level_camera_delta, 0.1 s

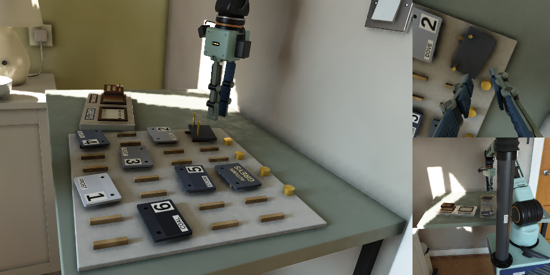R 53 232 773, -1 100 0, 56 0 83, 31. Base. Camera 319, 4 37 93, 99 -11 0

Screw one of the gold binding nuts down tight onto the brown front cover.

R528518481500494499500
